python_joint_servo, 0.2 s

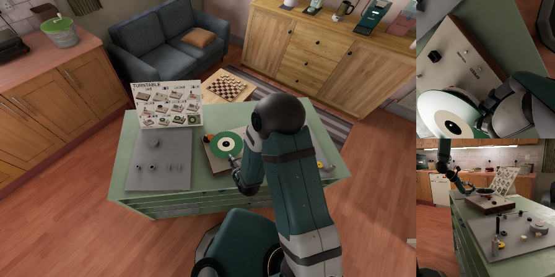R joints -46 52 140 -56 169, 376 314 133, 60 79 -15, 2 -20 -98, 0, tips 14 40 123, 22 51 125, 6 51 123. Torso joints 806. Base. Head 32 58. Camera -1 210 903, 45 28 -85, 53 -85 0
arm.servo_j([-0.801, 0.903, 2.439, -0.981, 2.946])
arm.gripper.move(0.000)
arm.move_thumb(0.014, 0.040, 0.123)
arm.move_index(0.022, 0.051, 0.125)
arm.move_middle(0.006, 0.051, 0.123)
torso.move(0.806)
base.move(0.000, 0.000, 0.000)
head.move(0.558, 1.012)

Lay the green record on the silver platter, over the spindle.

arm.servo_j([-0.801, 0.912, 2.426, -0.960, 2.949])
arm.move_thumb(0.017, 0.059, 0.115)
arm.move_index(0.021, 0.043, 0.121)
arm.move_middle(0.006, 0.048, 0.123)
head.move(0.561, 1.012)
